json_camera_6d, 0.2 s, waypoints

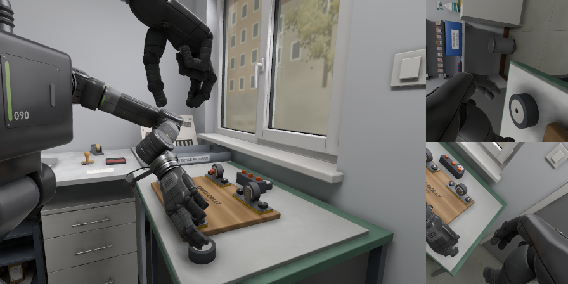R -52 -66 337, -2 99 15, 81 -8 58, 37, tips 15 21 124, 24 72 125, 6 73 125, -10 40 66, -22 39 59. L -27 188 487, 63 76 15, -5 -16 99, 72, tips 15 -3 124, 24 -90 125, 7 -90 126, -10 -40 66, -21 -39 60. Base. Camera 335, 2 -99 -15
{"right": {"position": [-0.052, -0.066, 0.337], "rotation": [-0.582, -0.135, 0.802, 0.813, -0.077, 0.578], "gripper": 0.037, "thumb": [0.015, 0.021, 0.124], "index": [0.024, 0.072, 0.125], "middle": [0.006, 0.073, 0.125], "ring": [-0.010, 0.040, 0.066], "little": [-0.022, 0.039, 0.059]}, "left": {"position": [-0.027, 0.188, 0.487], "rotation": [-0.775, 0.629, 0.059, -0.053, -0.157, 0.986], "gripper": 0.072, "thumb": [0.015, -0.003, 0.124], "index": [0.024, -0.090, 0.125], "middle": [0.007, -0.090, 0.126], "ring": [-0.010, -0.040, 0.066], "little": [-0.021, -0.039, 0.060]}, "base": [0.000, 0.000, 0.000]}

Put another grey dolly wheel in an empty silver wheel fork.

{"right": {"position": [-0.052, -0.066, 0.337], "rotation": [-0.582, -0.136, 0.802, 0.813, -0.072, 0.578], "gripper": 0.037, "thumb": [0.014, 0.021, 0.124], "index": [0.025, 0.071, 0.125], "middle": [0.006, 0.072, 0.125], "ring": [-0.010, 0.040, 0.066], "little": [-0.021, 0.039, 0.059]}, "left": {"position": [-0.028, 0.228, 0.493], "rotation": [-0.775, 0.629, 0.058, -0.049, -0.152, 0.987], "gripper": 0.073, "thumb": [0.015, -0.003, 0.124], "index": [0.024, -0.091, 0.125], "middle": [0.007, -0.091, 0.126], "ring": [-0.010, -0.040, 0.065], "little": [-0.022, -0.040, 0.059]}, "base": [0.000, 0.000, 0.000]}
